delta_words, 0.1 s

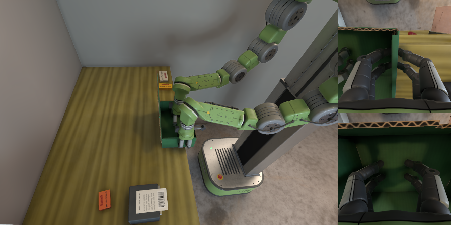R 90 748 587, -1 100 0, 8 0 -100, 45, tips 18 -31 147, 18 30 147, -18 30 146, -18 -31 147. L 115 723 425, 0 100 0, 8 0 -100, 4, tips 18 10 143, 18 -11 143, -18 -11 143, -18 9 143. Base. Camera 1546, 5 76 65, 100 -7 0

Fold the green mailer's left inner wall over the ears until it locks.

R right 5 down 19 away 5 tipaway 0 close 14t500498501i500492500m500500500r500499502 L left 2 down 5 away 1 tipaway 0 close 4t500495498i500508497m500508497r500489495 B500500500
